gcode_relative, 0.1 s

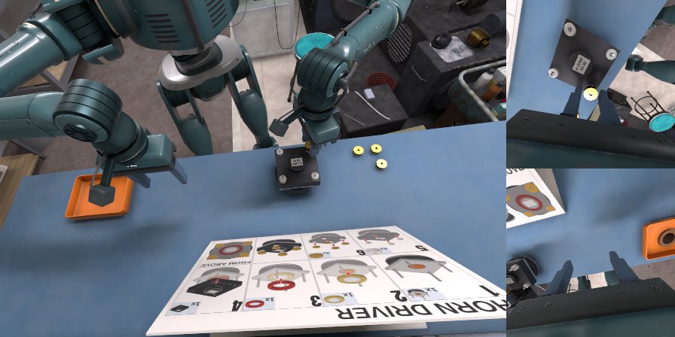R 426 -189 164, 0 -1 -100, -36 -93 1, 68. L 456 132 91, 0 0 -100, -99 11 0, 31. Base. Camera 705 -56 587, -45 8 -89, 41 90 -13

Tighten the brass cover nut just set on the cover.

T2 G91 G1 X0.6 Y-0.3 Z0.5 A0.4 B0.2 C12.6 S30.8
